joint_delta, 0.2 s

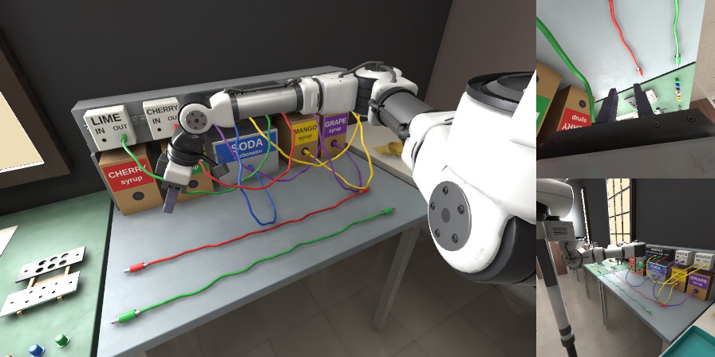R joints 32 93 -91 111 90 -62 7, 695 280 158, 13 43 -89, -95 30 0, 28. Torso joints 646. Base. Camera 184 253 499, 77 -34 -54, -43 -90 -5

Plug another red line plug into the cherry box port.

R406468472424497501425500 T498 B500500500
